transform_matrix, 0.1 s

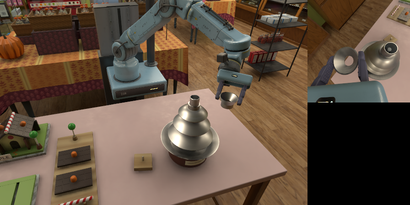R 714 195 298, 58 -58 -57, -70 -71 0, 56. Base. Camera 1188 -168 676, -78 23 -59, 29 96 0
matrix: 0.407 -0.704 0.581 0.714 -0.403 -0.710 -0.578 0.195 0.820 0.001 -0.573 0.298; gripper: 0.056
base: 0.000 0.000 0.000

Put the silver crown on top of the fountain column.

matrix: 0.407 -0.706 0.579 0.689 -0.403 -0.708 -0.580 0.160 0.819 0.003 -0.573 0.325; gripper: 0.046
